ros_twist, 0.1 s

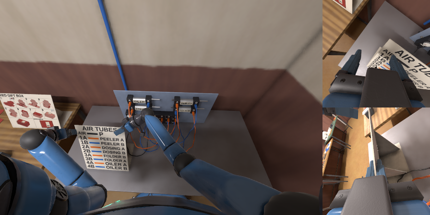R 448 283 1043, -25 82 -51, 89 -1 -46, 7. L 394 539 1093, 49 23 -84, 42 -91 -1, 80. Base. Camera 106 3 1722, 62 3 -78, 4 -100 0

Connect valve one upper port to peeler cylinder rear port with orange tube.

right_twist: {linear: {x: 0.000, y: 0.000, z: 0.000}, angular: {x: 0.00, y: 0.00, z: 0.00}}
right_gripper: {position: 0.044}
left_twist: {linear: {x: 0.000, y: 0.000, z: 0.000}, angular: {x: 0.00, y: 0.00, z: 0.00}}
left_gripper: {position: 0.080}
cmd_vel: {linear: {x: 0.000, y: 0.000}, angular: {z: 0.00}}
